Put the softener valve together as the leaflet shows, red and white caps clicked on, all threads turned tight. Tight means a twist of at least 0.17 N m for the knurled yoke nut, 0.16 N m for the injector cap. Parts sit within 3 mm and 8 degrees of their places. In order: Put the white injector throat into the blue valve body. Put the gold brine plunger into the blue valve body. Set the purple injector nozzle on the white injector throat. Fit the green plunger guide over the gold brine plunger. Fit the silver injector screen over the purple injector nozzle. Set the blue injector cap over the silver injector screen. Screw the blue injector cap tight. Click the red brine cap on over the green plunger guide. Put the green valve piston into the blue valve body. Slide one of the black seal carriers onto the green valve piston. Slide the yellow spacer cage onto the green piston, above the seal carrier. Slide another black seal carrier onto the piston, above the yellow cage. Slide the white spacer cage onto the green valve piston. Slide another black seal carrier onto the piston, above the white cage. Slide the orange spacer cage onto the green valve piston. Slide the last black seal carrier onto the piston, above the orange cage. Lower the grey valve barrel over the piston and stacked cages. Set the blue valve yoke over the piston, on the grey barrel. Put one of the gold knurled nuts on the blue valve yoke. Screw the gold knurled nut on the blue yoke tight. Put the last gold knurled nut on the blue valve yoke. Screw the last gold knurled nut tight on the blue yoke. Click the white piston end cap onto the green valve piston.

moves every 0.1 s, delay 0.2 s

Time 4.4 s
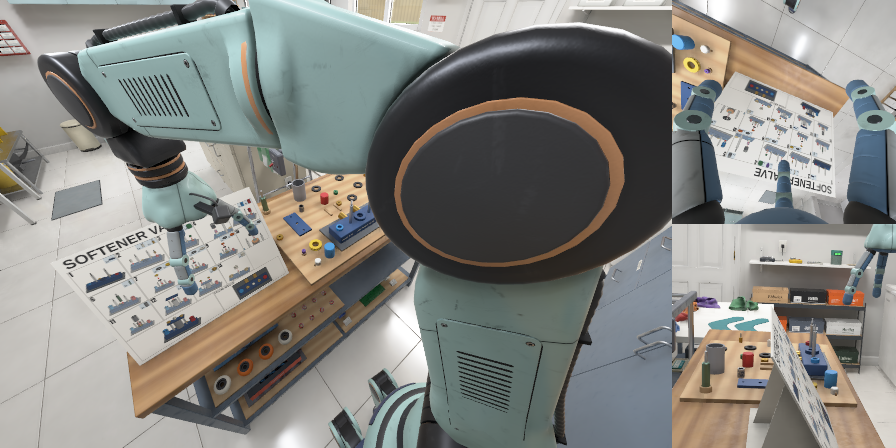C544 R442581316499600500416499446142t500418647i571541647m429541647e520516277

hold
B501499500
B504496501
B507491502
B511486503
B514481504
B518478506
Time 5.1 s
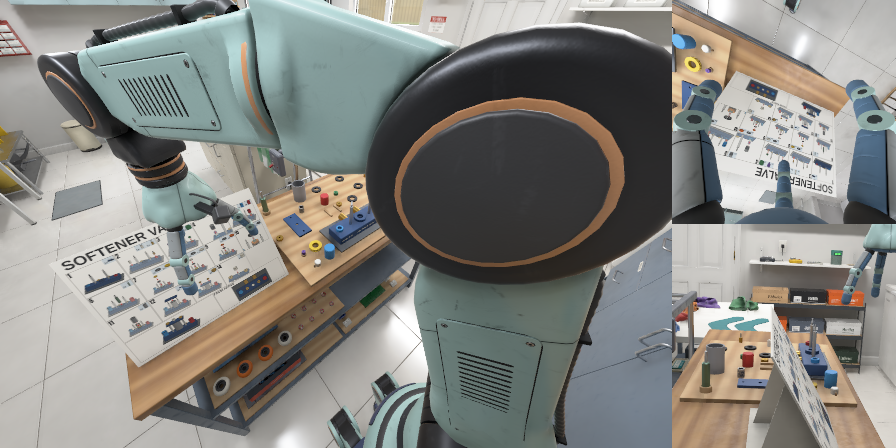C544 R442581316499600500416500446142t500418647i571541647m429541647e521516277

B521474507
B523471507
B525469507
B527467508
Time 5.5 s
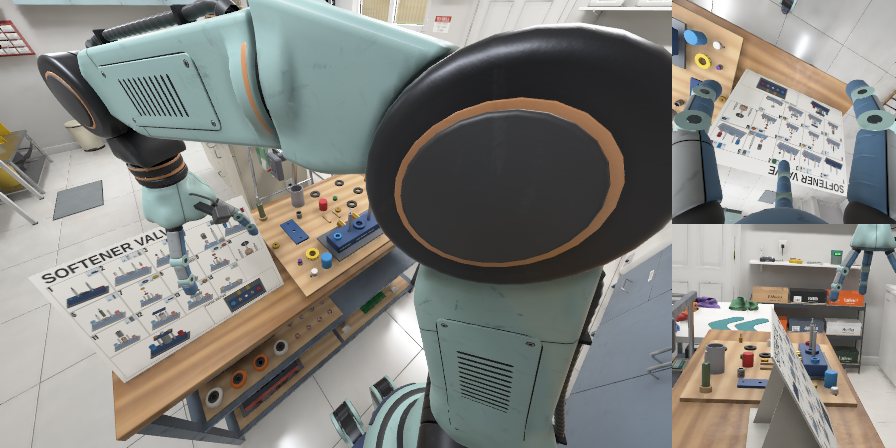C544 R442581316499600500416499446142t500418647i571541647m429541647e521516279

B528465508
B529463509
B530463509
B530463509
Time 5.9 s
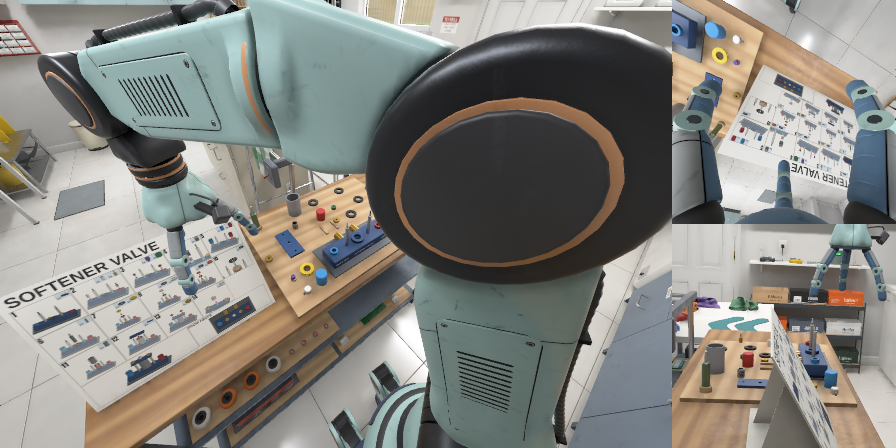C544 R442581316499600500416500446142t500418647i571541647m429541647e521516280

B530463509
B529464509
B527466508
B525468507
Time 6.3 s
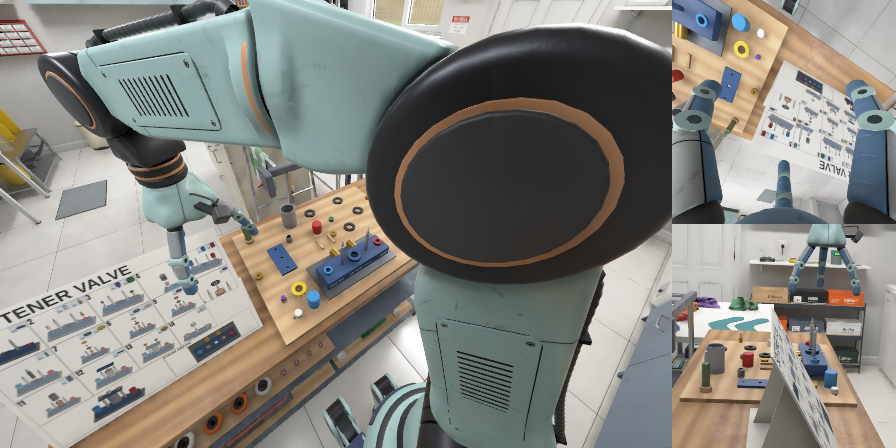C544 R442581316499600500416499446142t500418647i571541647m429541647e521516277

B524470507
B522473507
B519477506
B515481504
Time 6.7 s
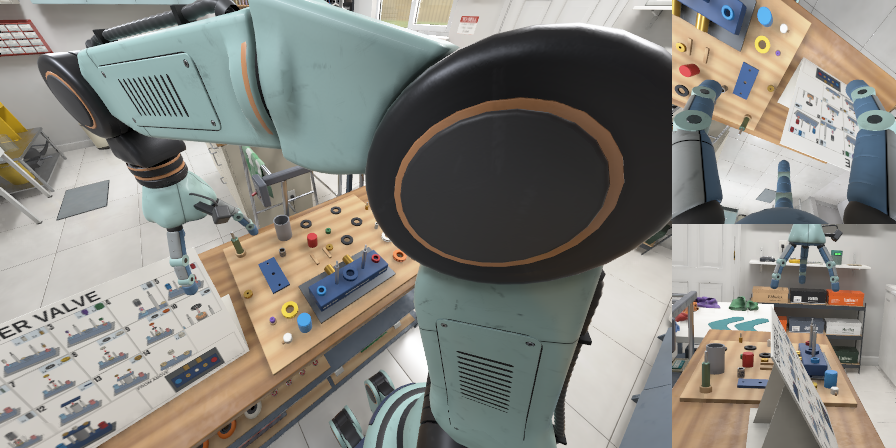C544 R442581316499600500416499446142t500418647i571541647m429541647e521516279

B512485503
B508489503
B505494502
hold
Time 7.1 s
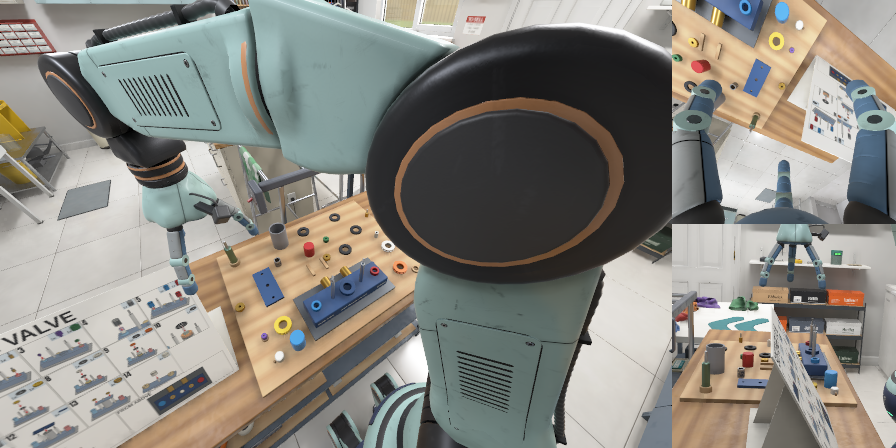C544 R442581316499600500416499446142t500418647i571541647m429541647e520516277

hold
hold
hold
hold
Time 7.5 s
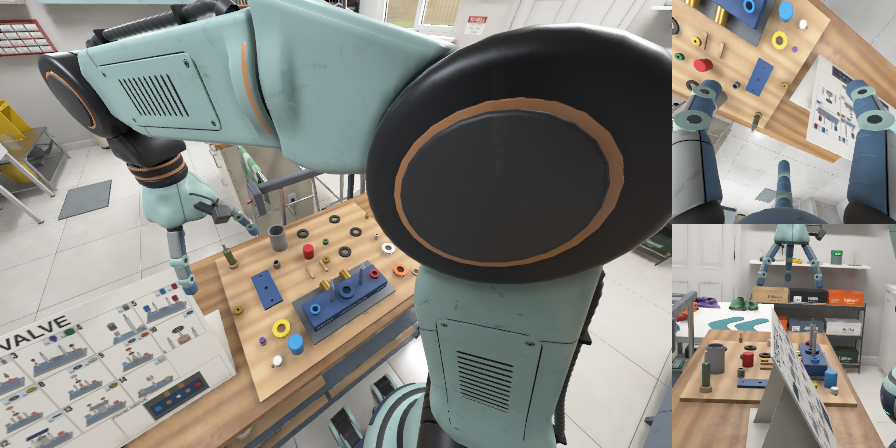C544 R442581316499600500416499446142t500418647i571541647m429541647e520516277

hold
hold
R504501503t500508500i493496500m507496500
R508502506500501500500t500512500i490494500m510494500
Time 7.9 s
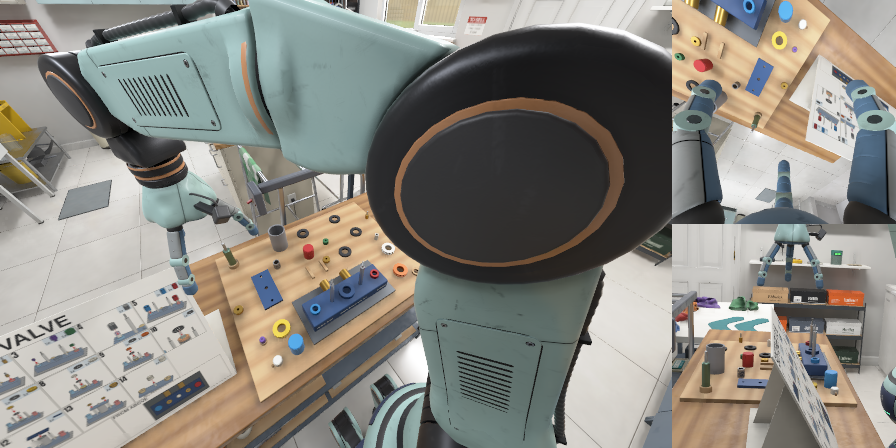C544 R442581316499600500416499446142t500418647i571541647m429541647e520516277

R512505509500502500500t500511500i490495500m510495500
R516509512500503500500t500508499i491495499m509495499
R519512515500503500500t500506500i491495500m509495500
R522514517500504500500t500505500i491494500m509494500
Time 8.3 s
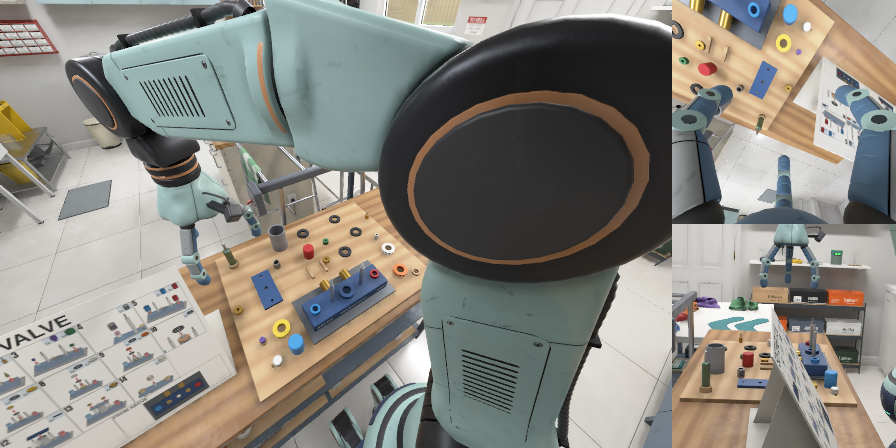C544 R446583319499600500415499448123t500431647i560535647m440535647e522516277

R523515518500504500500t500506500i490494500m510494500
R523516518500504500500t500507500i490494500m510494500
R523516518501504499500t500508500i490494500m510494500
R524516518501503499500t500508500i490494500m510494500
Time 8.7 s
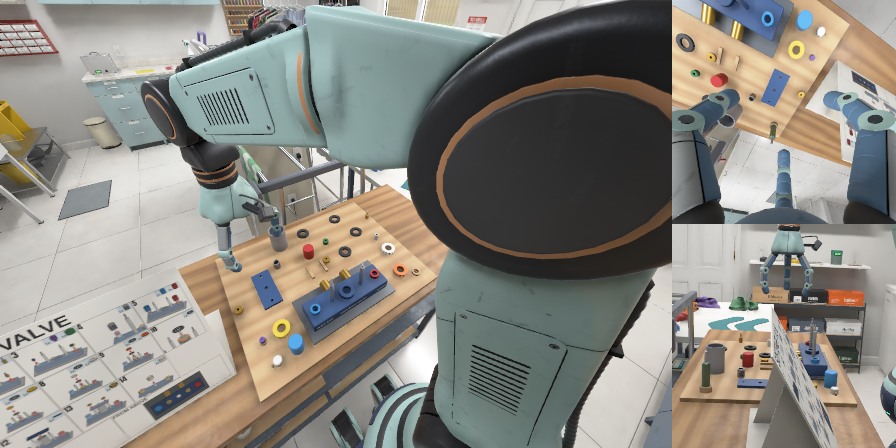C544 R456589326499600499412499452099t500438647i548528647m452528647e526515277

R524516518500503500500t500508500i490494500m510494500
R524516518500504500500t500508500i489494500m511494500
R523515518500504500500t500508500i489494500m511494500
R523515518501504500500t500512500i489494500m511494500
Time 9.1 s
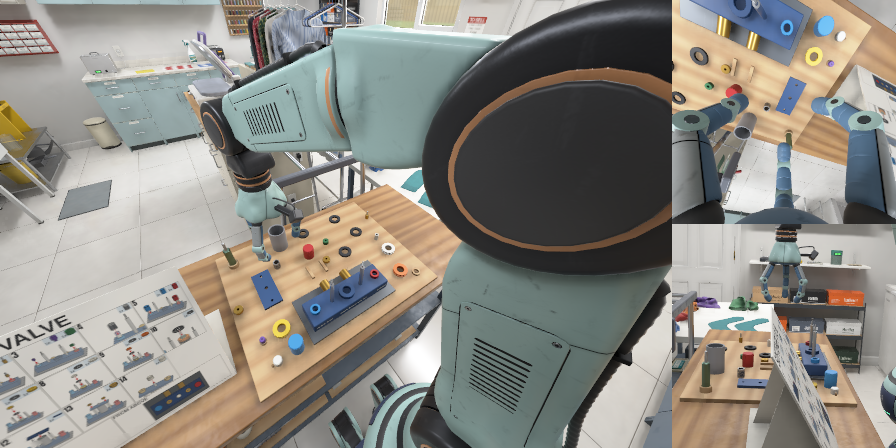C544 R466597334499600499410499457074t500448647i536521647m464521647e529514277

R524516519501504499500t500512500i489494500m511494500
R524516518500504499500t500512500i489494500m511494500
R524516518500504500500t500512500i495497500m505497500
R524516518500504500500t500513500i496497500m504497500
